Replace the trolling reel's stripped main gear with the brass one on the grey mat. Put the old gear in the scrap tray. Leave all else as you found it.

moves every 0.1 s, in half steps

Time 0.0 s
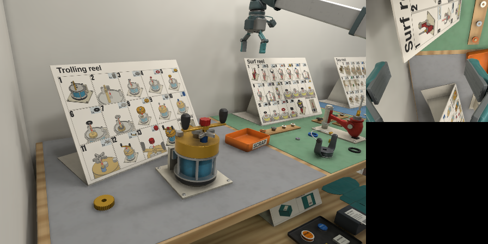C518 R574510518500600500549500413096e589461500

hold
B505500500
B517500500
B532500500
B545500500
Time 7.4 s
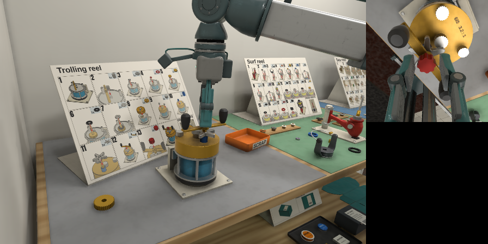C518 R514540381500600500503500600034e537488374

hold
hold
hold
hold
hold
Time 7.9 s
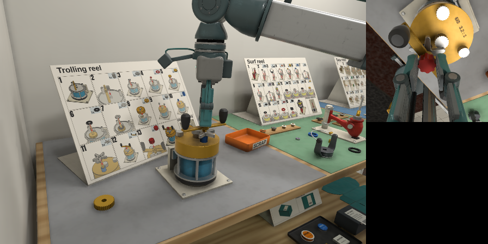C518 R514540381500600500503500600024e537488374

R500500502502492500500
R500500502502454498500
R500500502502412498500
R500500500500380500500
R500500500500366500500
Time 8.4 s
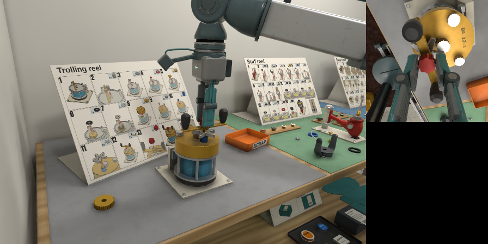C518 R514540381500600500464500593023e537488373

R500500500500362500500
R500500502500364500500
R500498502500366500500
R500498502500366500500
R500498500500364500500
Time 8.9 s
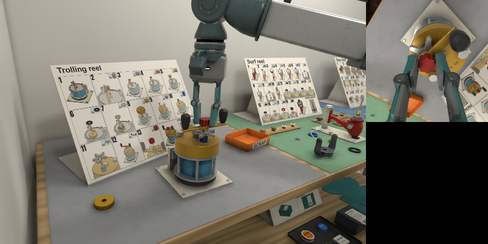C518 R514540381500600500402500518023e537488373

R500498500500364500500
R500498500500364500500
R500498502500364500500
R500498502500364500500
R500498502500366502500
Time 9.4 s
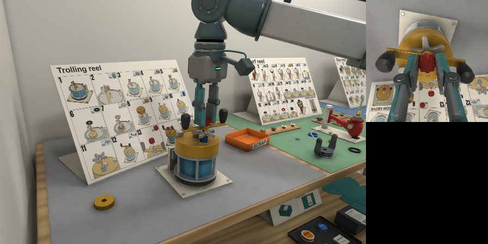C518 R514540381500600500433500426023e537488373

R500498500500366502500
R500498500500366500500
R498498500500364500500
R500498500500364500500
R500498500500364500500
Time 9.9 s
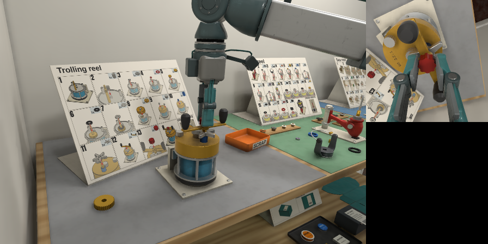C518 R514540381500600500527500404023e537488373

R500498500500364500500
R500498500500364500500
R500498500500366500500
R500498500500366500500
R500498500500366500500
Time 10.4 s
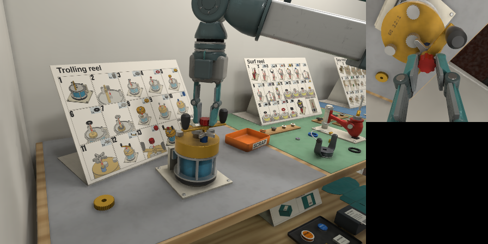C518 R514540381500600500596500472023e537488374

R500498500500364500500
R500498500500364500500
R500498500500364500500
R500498500500372500500
R500500500500404500500
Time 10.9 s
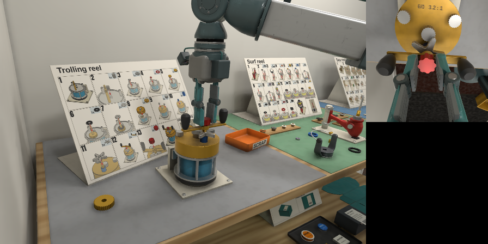C518 R514539381500600500581500559023e537488374

R500500500500442500510
hold
hold
R500500500500498500500
R500500500500506500500
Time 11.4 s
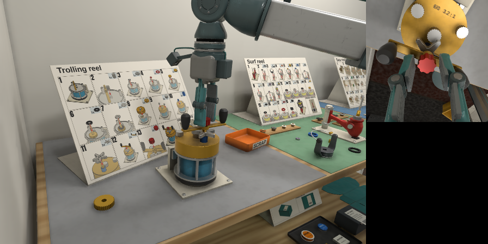C518 R514539381500600500556500583034e537488374

R500500500500544500500
R500500500500588500500
R500500500500620500500
R500500500500632500500
R500500500500636500500
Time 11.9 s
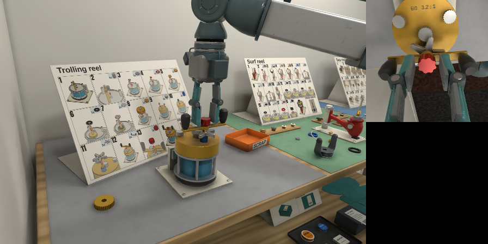C518 R514539381500600500594500535034e537488374

R500500500500636500500
R500500500500636500500
R500500500500636500500
R500500500500636500500
R500500500500636500500
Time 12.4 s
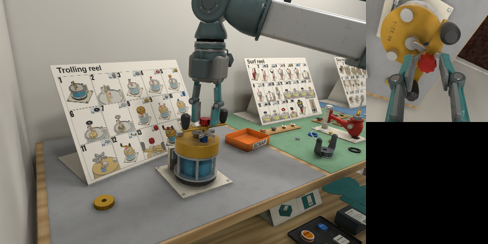C518 R514539381500600500579500439034e537488374

R500500500500636500500
R500500500500636500500
R500500500498636500500
R500500500498636500500
R500500500500636500500
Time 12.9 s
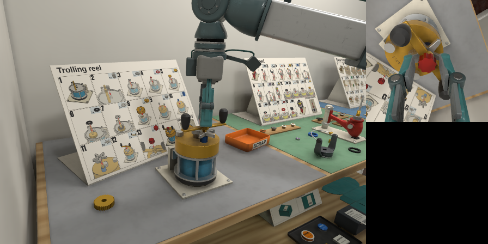C518 R514539381500600500489500401034e537488374

R500500500500636500500
R500500500500636500500
R500500500500636500500
R500500500500636500500
R500500500500636500500
